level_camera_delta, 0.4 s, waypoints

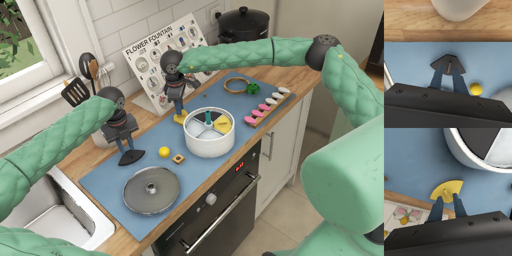R -120 736 937, 0 100 0, -16 0 -99, 24. L -302 737 742, 0 100 0, 84 0 55, 24. Camera 799, -6 67 74, 100 10 0

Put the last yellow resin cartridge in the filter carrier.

R503501501499500500500 L503500501500501500500
